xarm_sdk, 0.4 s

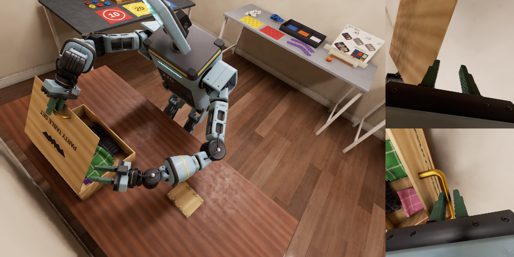R 717 -85 341, 59 -1 -80, 80 0 59, 16. L 738 183 236, 66 -74 10, 71 67 21, 41. Base. Camera 868 588 1005, -57 -29 -76, -63 75 19
right.set_servo_cartesian([717.3, -85.2, 341.4, 143.5, 0.6, 89.6])
right.set_gripper_position(126)
left.set_servo_cartesian([738.2, 183.5, 235.7, 64.7, 76.4, 17.1])
left.set_gripper_position(317)
base.move(0.0, 0.0, 0.0)

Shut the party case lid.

right.set_servo_cartesian([714.1, -84.7, 339.7, 143.2, 0.7, 89.6])
right.set_gripper_position(125)
left.set_servo_cartesian([735.4, 185.0, 236.0, 63.1, 77.2, 15.7])
base.move(0.0, 0.1, 0.0)
